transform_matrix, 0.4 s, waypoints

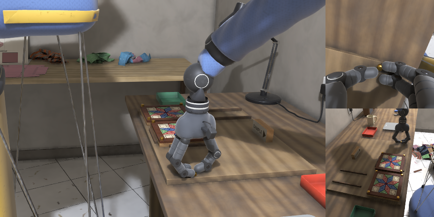R 403 -209 23, -1 0 -100, -100 -5 1, 4, tips 0 -15 159, 15 13 160, -15 10 159. Camera 3 -1044 497, 33 89 -30, 94 -34 3
matrix: 0.045 -0.999 -0.006 0.403 -0.999 -0.045 -0.001 -0.209 0.001 0.006 -1.000 0.023; gripper: 0.004; thumb: 0.000 -0.015 0.159; index: 0.015 0.013 0.160; middle: -0.015 0.010 0.159

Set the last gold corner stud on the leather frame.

matrix: 0.045 -0.999 -0.006 0.427 -0.999 -0.045 -0.001 -0.154 0.000 0.006 -1.000 0.048; gripper: 0.000; thumb: 0.000 -0.012 0.157; index: 0.015 0.010 0.159; middle: -0.015 0.009 0.159
